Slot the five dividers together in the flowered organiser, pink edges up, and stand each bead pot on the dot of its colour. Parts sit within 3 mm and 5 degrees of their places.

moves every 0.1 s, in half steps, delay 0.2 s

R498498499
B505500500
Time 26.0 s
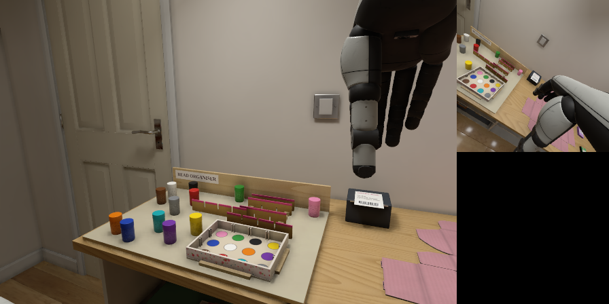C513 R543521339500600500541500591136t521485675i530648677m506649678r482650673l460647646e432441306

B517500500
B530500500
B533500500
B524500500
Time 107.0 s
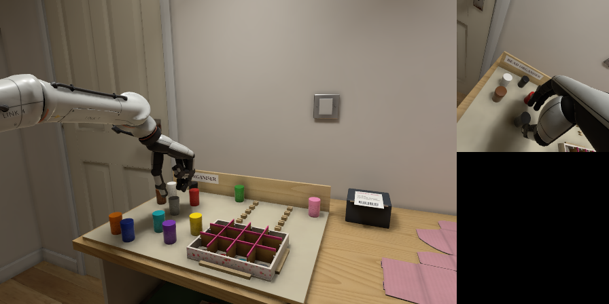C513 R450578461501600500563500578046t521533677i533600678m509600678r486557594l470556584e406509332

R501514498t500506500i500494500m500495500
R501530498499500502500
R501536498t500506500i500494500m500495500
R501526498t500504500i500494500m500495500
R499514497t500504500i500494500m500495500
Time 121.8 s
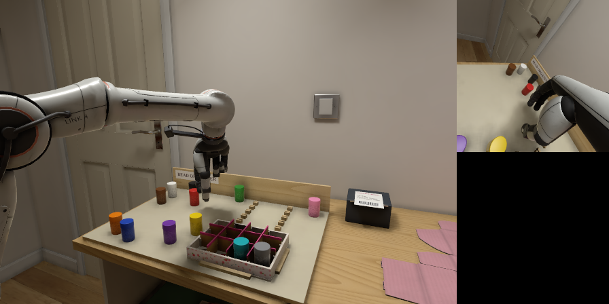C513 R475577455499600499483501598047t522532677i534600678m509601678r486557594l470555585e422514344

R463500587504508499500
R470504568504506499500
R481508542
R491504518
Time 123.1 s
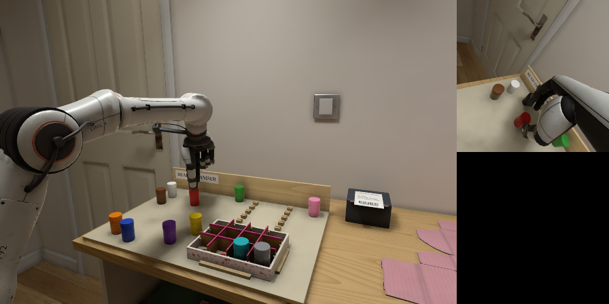C513 R464578479500600500490500599047t522533677i534600678m509601678r486557594l470555585e423519355

R501526498t500504500i500495500m500495500
R499516497t500504500i500495500m500495500
Ri500495500m500495500
R501498498498500499500t499504500i500495500m500495500
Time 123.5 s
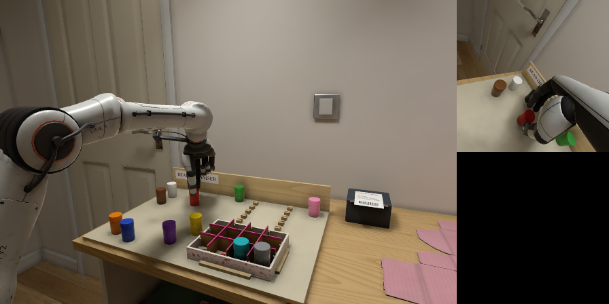C513 R464585479500600500490500600035t522538677i534594678m509594678r486557594l470555585e423519355

Rt499499500i500495500m501500500
Ri500498500m500501500
R499498497502500501500t501513497i499495499m500494498r500500498l500500498
Rt503525493i498491497m499489496r500500496l501500496
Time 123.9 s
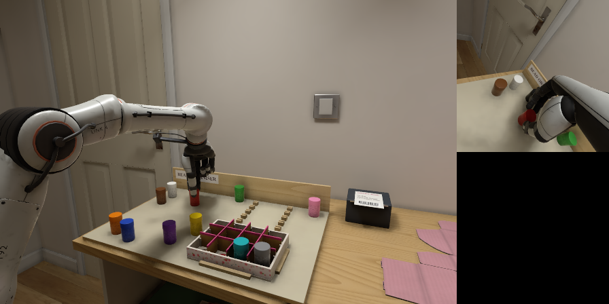C513 R464586479500600499490501600030t521539677i534589678m509591678r486557594l470555585e423519356

Rt502518496i498494498m499492498r500500496l501501496
Rt502518495i498491497m499491497r500500496l501501496
Rt502521494i498489496m500489496r500500496l501501496
R501494498t502523493i498488496r500501496
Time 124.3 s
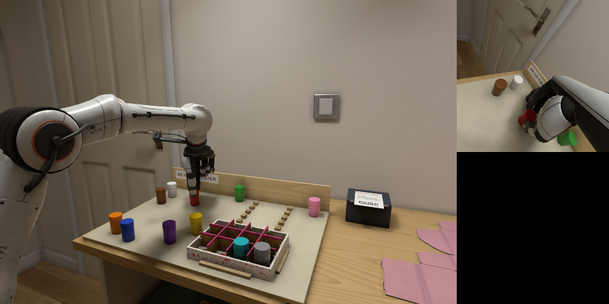C513 R464586479500600500490500600026t522542676i534589678m508590678r486557590l470556581e423519355

R502472494m500489495r500501496l500501497
R505446485r500501496l500501497
R512428460501496498500t502525492m499488495r500501496l500501497
R521430435500494500500t502526492i498487496r499501497l500501497
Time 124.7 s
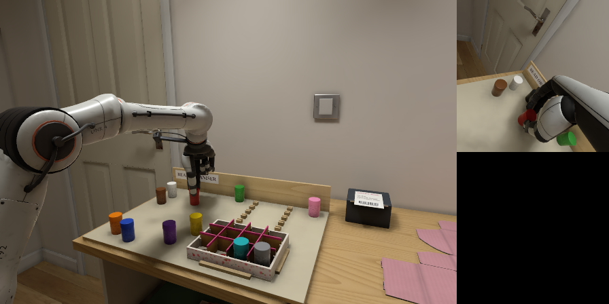C513 R464582478500600500490500600026t522542676i533589678m509590678r486557585l470557576e423518354

R525444416500492500500t503528491m500487495r499501497
R529462404500490500500t503531490i498485495m500485494r499502498l500501498
R531476399497490501500t503533488i498484494m500484493
R533486399497492501500r500502499
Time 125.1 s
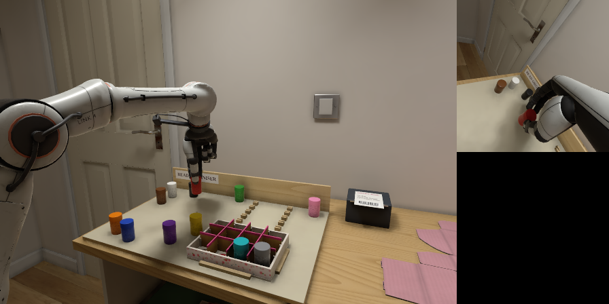C513 R469569464501600501485499599025t522542676i534589678m509590678r486559581l469559573e420513343

R534494397497492501500r500502499
R533496395497490501500
R533498395497490501500
R533498395496490501500
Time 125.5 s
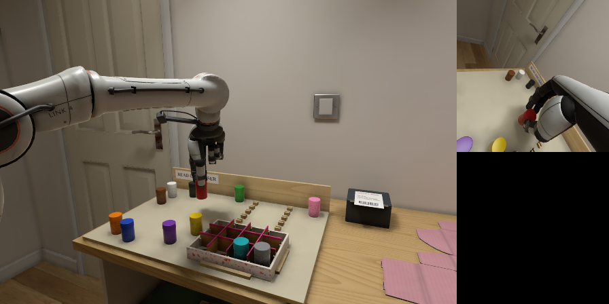C513 R476566442501600502479498598025t522543676i534588678m509590678r486561579l469559572e417510333

R532498397496490501500
R532502397496490501500
R533508395496490501500
R531514401497490501500
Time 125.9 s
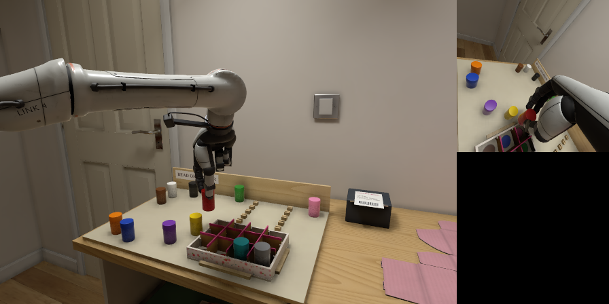C513 R484566419501600502472499596025t522543676i534588678m509590678r486561579l469559572e414509326

R528534414497492501500
R522554431496494501500
R513562462
R505558487
